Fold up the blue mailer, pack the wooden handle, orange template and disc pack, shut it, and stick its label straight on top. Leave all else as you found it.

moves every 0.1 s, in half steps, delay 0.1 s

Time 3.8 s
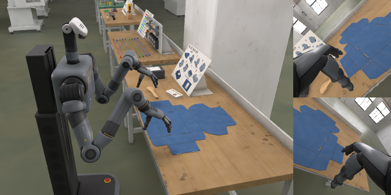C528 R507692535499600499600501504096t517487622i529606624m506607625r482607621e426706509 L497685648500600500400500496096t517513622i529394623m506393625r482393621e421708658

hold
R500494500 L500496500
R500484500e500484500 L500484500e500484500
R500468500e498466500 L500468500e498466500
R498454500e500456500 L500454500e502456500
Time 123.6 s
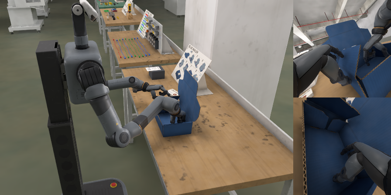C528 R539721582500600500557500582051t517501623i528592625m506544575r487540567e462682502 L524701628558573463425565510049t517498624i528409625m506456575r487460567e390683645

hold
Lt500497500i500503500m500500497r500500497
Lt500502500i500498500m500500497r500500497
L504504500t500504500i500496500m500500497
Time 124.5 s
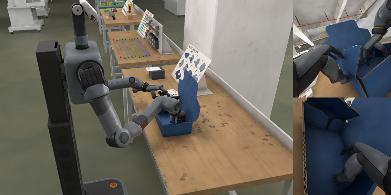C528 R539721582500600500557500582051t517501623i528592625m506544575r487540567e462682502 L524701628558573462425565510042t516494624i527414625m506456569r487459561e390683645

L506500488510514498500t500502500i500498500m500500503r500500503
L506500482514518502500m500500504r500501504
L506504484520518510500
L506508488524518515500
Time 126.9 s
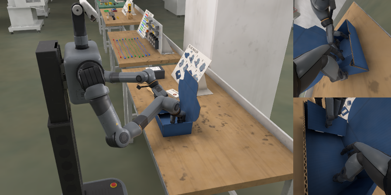C528 R539721582501600500557500582050t517501623i528592625m506544575r487540567e462682502 L522709621529595512449505586024t516480623i526423624m506456573r487460565e416673669

L494510502516512500500i500505500m500500499
L496508502514510502500t501495500i500506500
Rt503510502 L498506502510504502500t501493499i500507499
L500506504508500502500t501492499i500508499m500500499r500499499
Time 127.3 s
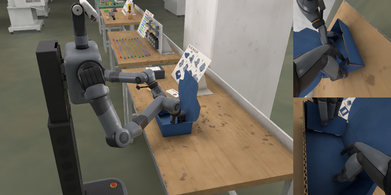C528 R539721582500600500557500582051t517501623i528592625m506544575r487540567e462682502 L520710622529593520456495589018t517476623i526426624m506456571r487460564e418672671

L500504504506498504500t501491498i499509498m500500498r500499498
Rt503510501 L500504504506498502500t501491498i499509498
Lt501491498i499510498m500500498r500500498
Lt501491498i499510498m500500497r500500497
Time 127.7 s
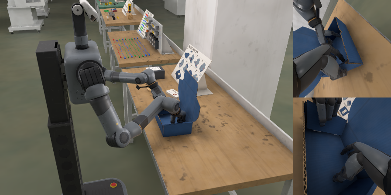C528 R539720583500600500557500582051t517501624i528592625m506544575r487540567e462682502 L519711623528593525455489589010t517470622i526431624m506456570r487459562e418672671

Rt503510500 Lt502490498i499511498
Lt502489497i499513497
Lt503487497i499514497
Lt503486496i499515496
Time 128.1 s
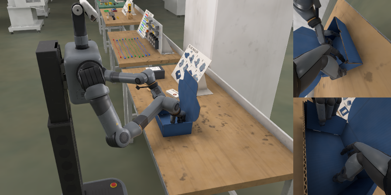C528 R539721583500600500557500582051t517501624i528592625m506544575r487540567e462682502 L519711623528592526455489589009t516469622i525432624m506456567r487459559e418672671

Lt503484495i499516495r500499500
Lt503483495i499517494
Lt503482495i498518494m500499499r500499499
Lt503481494i498519494
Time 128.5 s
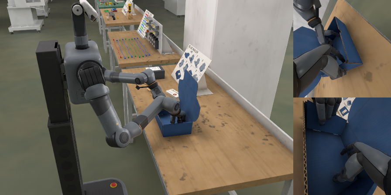C528 R539721582500600500557500582051t517501623i528592625m506544575r487540567e462682502 L519711623528592526455489589007t516469622i525434624m506456567r487458559e418672671

L504502500t504480493i499520493
Lt504479493i498520493
L504502500500500502500t504478492i498521492
Lt504477492
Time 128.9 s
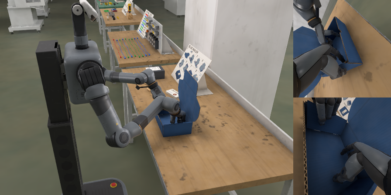C528 R539721582500600500557500582051t517501623i528592625m506544575r487540567e462682502 L519711623528592526455489589006t516468623i525435624m506455566r487458558e418672671

R500514498 Lt504476491i498522491m500500499
R502492498t503511501 Li498523491r500500499
R504456500t503510501 Li498522491m500500498
R504416500t500502500i500498500e510496500 Lt504478492i498521492
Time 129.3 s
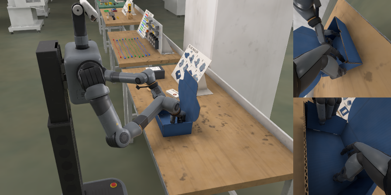C528 R539720582500600500557500582045t518507624i528592625m506544575r487540567e462682502 L519711623528593525455489589005t516467623i525435624m506455565r487458558e418672671

R502406502502498498500t498489500i500504501 Lt504480493i498520493r500499499
R500416508502494500500t498484499i501507500 Lt505481493i499519493
R502442512500484500500 Lt505482494i499518493
R502466520500472500500t499493499i500503500 Lt504483494i499517493
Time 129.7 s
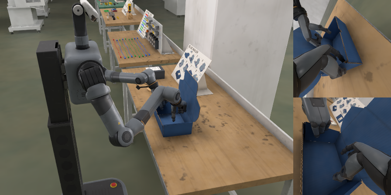C528 R540702583501600502555497583052t518501624i528595625m506544575r487540567e466680502 L520711623528593525455489589005t516467622i525435624m506455564r486457557e419672671

R502484522502464500500 Lt504484495i499516494
R503492524502464500500 Lt504485495
R503494526502464500500 Lt504483494i499517494
R501494526502464500500 Lt504482494i499518494
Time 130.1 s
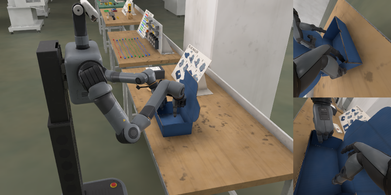C528 R540697588501600503534497594060t517495623i528599625m506544575r487540567e474676503 L520711623527593525455489589005t516467623i525435624m506455564r486457557e419672671

R501494526502464500500
R501494524502464500500
R501494526502464500500
R501494528502464500500
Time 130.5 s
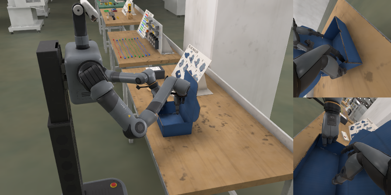C528 R540696594500600504507496600060t517495623i528598625m506544575r487540567e482672506 L520711623527593525455489589005t516467623i525435624m506455564r486457557e419672671

R499496540502470500500 Lt504484494i499516494
R499498558500478500500
R496506576500488500500
R494514590
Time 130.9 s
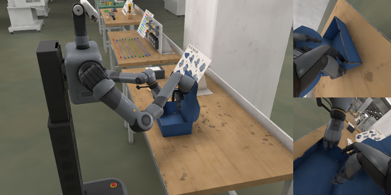C528 R540695603499600505484495599060t517495623i528598625m506544575r487540567e489667514 L520711623527593526455489589005t516467622i525435624m506455564r486457557e419672671

R488530588 Lt504482494i499518494
R480550576e503490542 Lt504481494i499519493
R483546548e502494522 Lt504480493i498520492
R494522520e500500508
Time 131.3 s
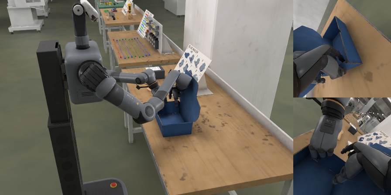C528 R538701621498600505482495598060t517495623i528598625m506544575r487540567e491664526 L520711623527593525455489589005t516467622i525435624m506455564r486457557e419672671

Lt504482494i499519493
R500502498
hold
R502510498 Lt504487496i499514495
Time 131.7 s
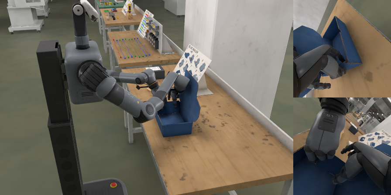C528 R537704623499600505482495598060t517495623i528598625m506544575r487540567e491664528 L520711623527593525455489589005t516466622i525436624m506455564r486457557e419672671

R506524498500502500500 Lt503490498i499511497
R506530494 Lt503493499i499508498
R504526488 Lt503494498i500507498
R504520484 Lt503495499i500505499
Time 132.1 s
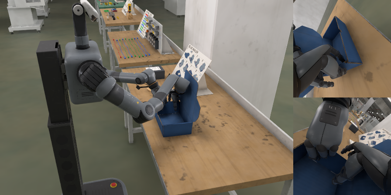C528 R538708623499600505483495598060t517495623i528598625m506544575r487540567e491664528 L520711623527593525455489589006t516467623i525435624m506455564r486457557e419672671

R504524478 Lt502497499i500504499r500501500
R505528474m500498501 Lt502498500i500503499m500500502r500501501
R505532472m500498500 L502502500r500501502
R505534474m500497500 Lm500501503r500501503
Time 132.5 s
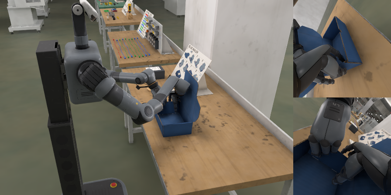C528 R538709621500600507483493598061t517495623i528598625m506546575r487540567e490665526 L519711623528593526455489589006t517468623i525434625m506455564r486458557e419672671

Lt501497499i500504499
R504534482494502504500 Lt501496499i500505499m500500501r500500501
Rm500497499 Lr500500499
Lt501497500i500501500r500500499
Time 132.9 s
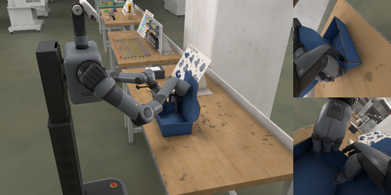C528 R538709620501600508483492598061t517495623i528598625m506545576r487540567e490666524 L519711623528593526455489589005t517467623i525436624m506456567r487458560e419672671

Rm500496498 Lt500498500m500500501r500500501
hold
R502526490m500496497 Lt500496499i500502500m500501502
R502518498 Lt501492498i500506499m500500501
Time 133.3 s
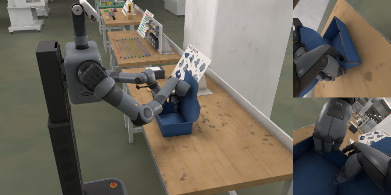C528 R538710619500600508483492598060t517495623i528598625m506544575r487540567e489666524 L519711623528593526455489589004t517467623i525437624m506456567r487458560e419672671

R500512504 Lt501489496i499509497m500500499r500500499
R500512504m500499499 Lt502486495i499511496m500500497r500500498
R500512500m500500499 Lt502484494i499513495m500500497r500499497
R500512498 Lt502482493i499515494
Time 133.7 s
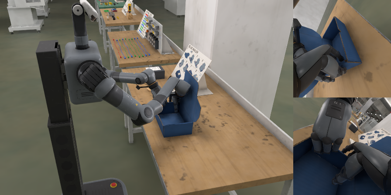C528 R538709620500600507484493598058t517495623i528598625m506540572r487540567e490666525 L519711623527593526455489589000t517465623i525440623m506456567r487458559e419672671

Rm500501501 L502500500i499513495m500499498r500499498
Lt502483494i499512495
Rm500501502 Lt503480492i499515493
Rm500502503 Lt503478491i499518492
Lt503477490i499519491
Lt503476490i498520491
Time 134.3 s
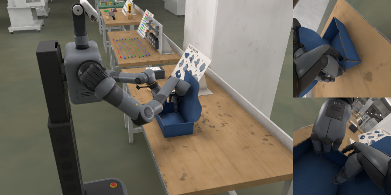C528 R538709620500600507484493598059t517495623i528598625m506541571r487540567e490666525 L519711623527593526455489589000t517462622i524443623m506455563r486457557e419672671

Rm500502504
Rm500503504
Rm500503504
R500514500m500503505 L504502500t503478491i499519491
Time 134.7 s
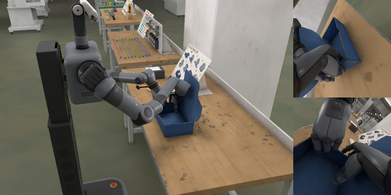C528 R538709619500600507484493598059t517495623i528598625m506542573r487540567e490666525 L519711623528593526455489589000t517462622i524443623m506455563r486457557e418672671

R500518498m500504505 Lt503481492i499515493
R500524496 Lt502483494i499513495
R500528496m500503504 Lt502485494i499511495
R500534496 Lt501486495i499510496
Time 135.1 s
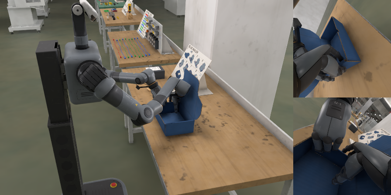C528 R538709619500600508484492598061t517495623i528598625m506545575r487540567e490666524 L519711623528593526455489589000t517463623i524443623m506455563r486457557e418672671

R500538498 Li499509496
R500542498m500501503 Lt501487496i499509497
Lt502487496i499509497
Li499508497
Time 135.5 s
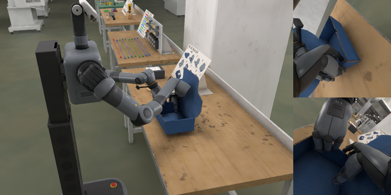C528 R538710620501600510483491598061t517495623i528598625m506546576r487540567e489666524 L519711623528593526455489589000t516463623i524442623m506455563r486457557e418672671

hold
hold
Rm500499502
R502536494
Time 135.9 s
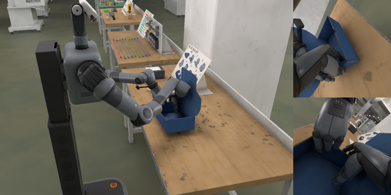C528 R538710620501599510483490598061t517495623i528598625m506546577r487540567e489666524 L519711623528593526455489589000t516464623i525442624m506455563r486457557e418672671

R502528490488492504500 L504500496
R504518488488486504500m500498500 L506502494
R502508490 L506502492
R500502494m500498499 L504500494
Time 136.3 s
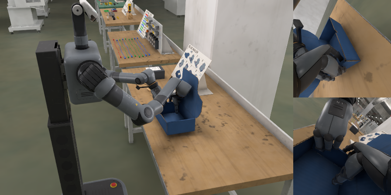C528 R539710619500600508478492597061t517495623i528598625m506545577r487540567e490665525 L519711623528593526455489589000t517463623i525442624m506455563r486457557e419672670

R498496502m500499499
R498492510 Lt501490496
R498492514m500500499 L500502500t501489496i499511496
R498496514500498500500
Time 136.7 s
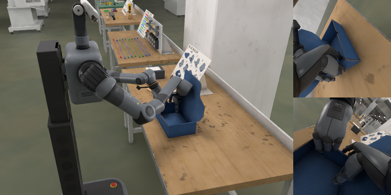C528 R539709619499600505477494597060t517495623i528598625m506543576r487540567e491664525 L520711622528593526455489589000t516461623i525441624m506455563r486457557e419672670

R498498510m500501499
R498500504500500500500
hold
hold
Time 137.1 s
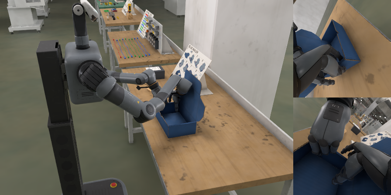C528 R538708621499600505477495597060t517495623i528598625m506544575r487540567e492663527 L520711622527593526455489589000t516461622i525441624m506455563r486457557e419672670

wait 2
L498500500
R498500500 L496498500
L496498500
hold
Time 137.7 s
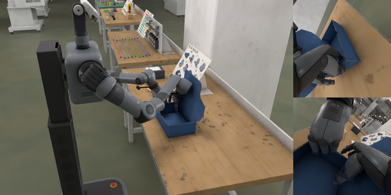C528 R538708621499600505477495597060t517495623i528598625m506544575r487540567e492663527 L520710622527593525455489589000t516461622i525441624m506455563r486457557e419672670

hold
R500504496500498500500 Lt501491497i499510496
R502510492500496500500 Lt501496499i500504499
R502514494500496500500 Lt500501500i500499500
R502514496 Lt500501500i500499500
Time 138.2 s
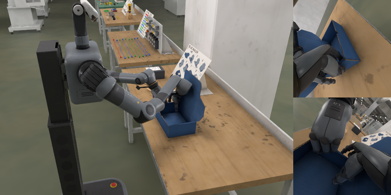C528 R538709620499600505475495597060t517495623i528598625m506544575r487540567e492664527 L519710622527593526455489589000t516462622i525441624m506455563r486457557e419672670

R502518496m500500501 Lt500502500i500498500
R502522494 Lt500502500i500498500
R504522494 Lt500503500i500497500
hold
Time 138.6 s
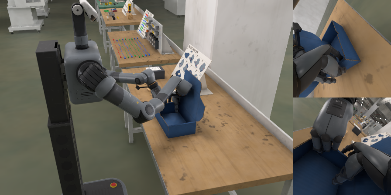C528 R538710620499600507474493596060t517495623i528598625m506544573r487540567e491664527 L519710622528593526455489589001t516464623i525438624m506455563r486457557e419672670

Rm500500503 Lt500506500m500501505r500502504
Lt501506501m500500506r500503506
Lm500500506r500502507
Rm500499504 Lm500500506r500500506
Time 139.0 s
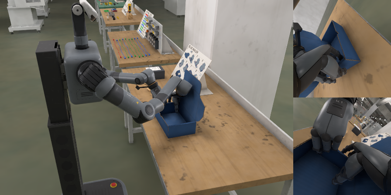C528 R538710620500600507474493596060t517495623i528598625m506544573r487540567e491664527 L519710622528593526455489589007t516469623i525436624m506456567r487459560e419672670

L506502502t500502500m500501505r500500504
L508504502m500500503
Rm500500503 Lm500500503
Lm500500504
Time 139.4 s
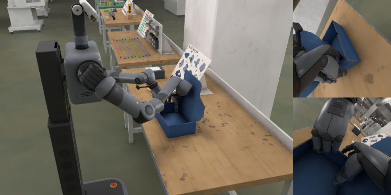C528 R538710620500600507474493596060t517495623i528598625m506543575r487540567e491664527 L519710622528593526455489589010t517472623i525435624m506456572r487460566e419672670

hold
Lm500500504
Lm500499504
R504524494
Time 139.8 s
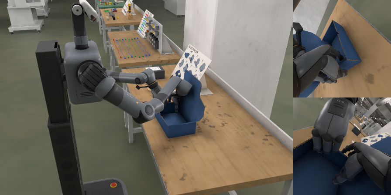C528 R538710620500600507474493596060t517495623i528598625m506543575r487540567e491664527 L520710622528593526455489589010t517472623i525435624m506457573r487460566e419672670

R504530494m500501503
R504534492
R504538492m500501503
R504540492
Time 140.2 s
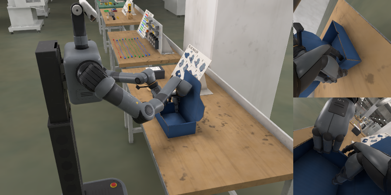C528 R538710620500600508474492596060t517495623i528598625m506544575r487540567e491664526 L519710622528592526455489589010t517472623i525435624m506457575r487460566e419672670

Lm500499502
hold
Rm500500503
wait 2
R504542492 L506508498t500496500i500503500m500499501r500500501
L506506496
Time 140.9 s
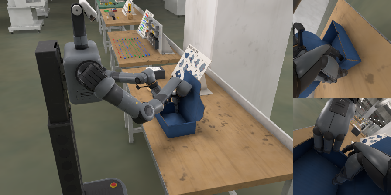C528 R538710620500600509474491596060t517495623i528598625m506544574r487540567e491664526 L519710622528592526455489589010t517472623i525435624m506457575r487460566e419672670

R504544492 Lt500496500m500499500
R504546492 Lt500496500i500503500
Rm500499504 Lt500496500
Li500503500m500501500
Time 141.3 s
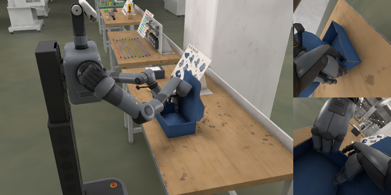C528 R538710620501600509474491596060t517495623i528598625m506544574r487540567e491664526 L519710621528593526455489589004t517468623i525439624m506456575r487460567e420672670

Lt500496500i500503500
Lt500501500i500503500
Li500504500
Lt501495499i500503499
Lt502484495i499513495m500500498r500500498
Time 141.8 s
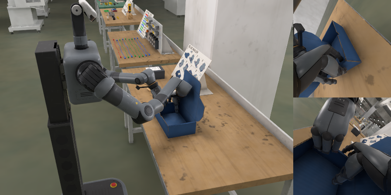C528 R538710620501600510474491596060t517495623i528598625m506543574r487540567e491664526 L519710621528593526455489589001t517467624i524442625m506456575r487460567e420672670

Lt502479493i498518492m500500497r500500497
Lt502483494i499514493
Lt502487496i499511495m500500497r500500497
Rm500500504 L510506502t502484495i499514494m500500497r500500497
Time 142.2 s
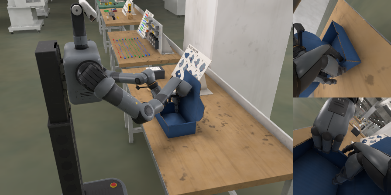C528 R538710620501600510474491596060t517495623i528598625m506543574r487540567e491664526 L519710621528593526455489589000t516464623i524444624m506456572r487460564e420672670

L510506504t503480493i499518492m500500497r500500497
L510506504t503477491i498520490m500500497r500500497
Lt503475489i498523488m500500497r500500497
Lt504474488i498524487m500500497
Lm500500497r500499498
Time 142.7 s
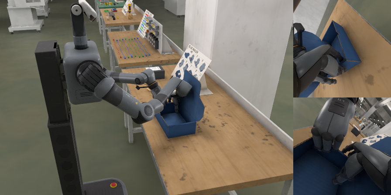C528 R538710620501600510474491596060t517495623i528598625m506543574r487540567e491664526 L519710621528593526455489589000t516463623i524444624m506456568r487460560e420672670

Lt502486495i499514494m500500499r500500499
Lt500499500i500501500m500500501r500500501
Lt500501500i500499500m500500502
Lt500501500i500498500
Lt500501500i500498500
